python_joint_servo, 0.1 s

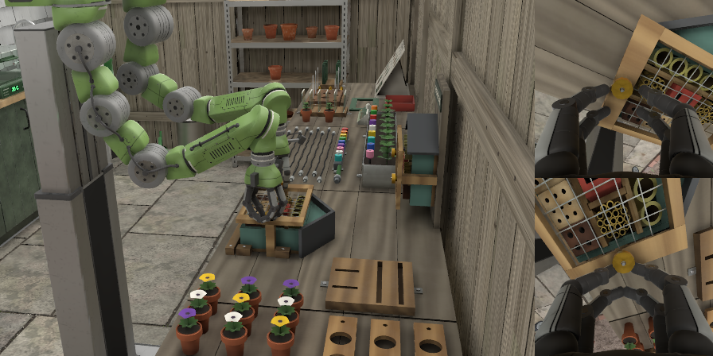R joints -8 8 15 94 109 160 137, 487 -144 125, 0 -1 -100, 95 -32 0, 16, tips 17 -15 145, 18 17 145, -18 5 141, -18 -6 141. L joints -12 -20 71 52 133 130 -101, 475 110 127, 0 0 -100, 40 -92 0, 40, tips 18 28 147, 18 -28 147, -18 -28 147, -18 28 146. Torso joints 842. Base. Camera 788 -1544 771, -19 92 -35, 98 19 -3
right.servo_j([-0.147, 0.140, 0.259, 1.644, 1.901, 2.788, 2.385])
right.gripper.move(0.016)
right.move_thumb(0.017, -0.015, 0.145)
right.move_index(0.018, 0.017, 0.145)
right.move_middle(-0.018, 0.005, 0.141)
right.move_ring(-0.018, -0.006, 0.141)
left.servo_j([-0.209, -0.348, 1.240, 0.914, 2.329, 2.262, -1.764])
left.gripper.move(0.040)
left.move_thumb(0.018, 0.028, 0.147)
left.move_index(0.018, -0.028, 0.147)
left.move_middle(-0.018, -0.028, 0.147)
left.move_ring(-0.018, 0.028, 0.146)
torso.move(0.842)
base.move(0.000, 0.000, 0.000)

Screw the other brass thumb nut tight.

right.servo_j([-0.160, 0.149, 0.255, 1.641, 1.910, 2.790, 2.396])
right.gripper.move(0.002)
right.move_thumb(0.018, 0.006, 0.135)
right.move_index(0.014, -0.013, 0.130)
right.move_middle(-0.018, -0.012, 0.132)
right.move_ring(-0.018, 0.011, 0.132)
left.servo_j([-0.216, -0.307, 1.183, 0.945, 2.308, 2.290, -1.471])
left.move_index(0.018, -0.028, 0.146)
left.move_ring(-0.018, 0.027, 0.146)
